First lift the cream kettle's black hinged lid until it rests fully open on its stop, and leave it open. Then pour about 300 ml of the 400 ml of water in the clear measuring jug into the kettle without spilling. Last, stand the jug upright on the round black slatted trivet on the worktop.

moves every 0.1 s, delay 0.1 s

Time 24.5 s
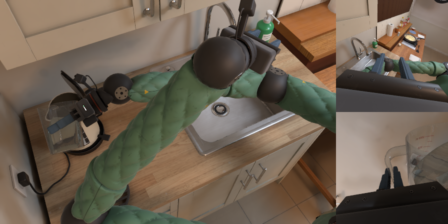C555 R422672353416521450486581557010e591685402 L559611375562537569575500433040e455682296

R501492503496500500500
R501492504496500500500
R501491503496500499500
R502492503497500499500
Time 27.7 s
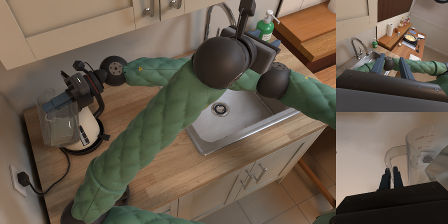C555 R419662364417510445493596527009e590678402 L559611375562537569575500433040e455682296

R502496500499500500500
hold
hold
hold
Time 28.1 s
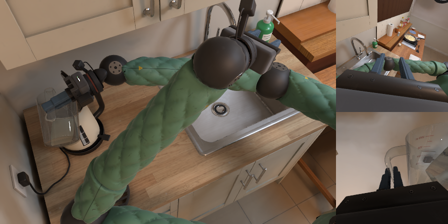C555 R419662364417509445493596526009e590678401 L559611375562537569575500433040e455682296

hold
R504496500
hold
hold
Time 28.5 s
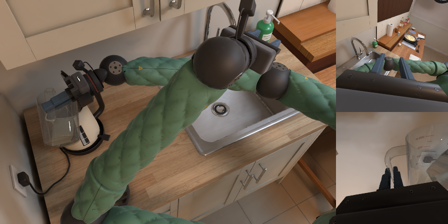C555 R419661364417509445493596526009e591678402 L559611375562537569575500433040e455682296

hold
hold
hold
R503500495504500501500
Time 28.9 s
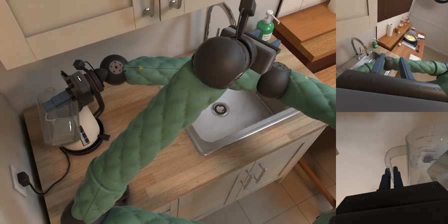C555 R420661364417509445493596526009e591678402 L559611375562537569575500433040e455682296

R505504490507500502500
R506507486511500503500
R506510484513500503500
R506512483515500504500
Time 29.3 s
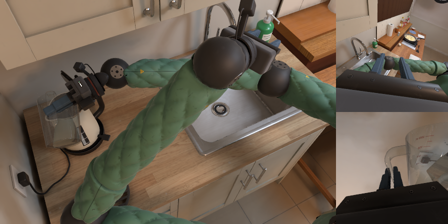C555 R420664361417512446491593535009e591677403 L559611375562537569575500433040e455682296

R507515482517500505500
R507517482519500505500
R508516481519500504500
R513515471518498505500
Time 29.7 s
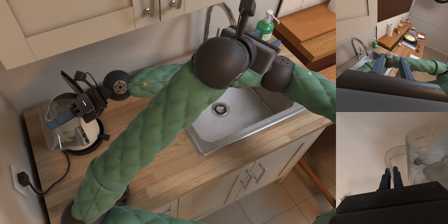C555 R422672353416520450485580558009e593671405 L559611375562537569575500433040e455682296

R520515461518496505500
R525519460518493505500
R527520468517492505500
R528524476516490506500
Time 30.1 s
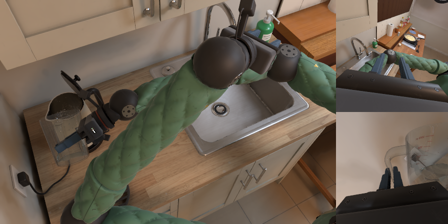C555 R429679340417526451477564573009e595663407 L559611375562537569575500433040e455682296

R528526481516489507500
R527526486515489507500
R527527488515489507500
R526527490515489508500
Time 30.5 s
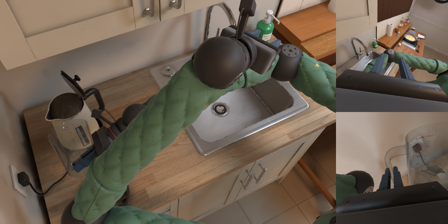C555 R440692332422531445459541581009e600672413 L559612376562537569575500433040e455682296

R525528493515489508500
R524529495514489509500
R522530496513489510500
R520532496513489510500
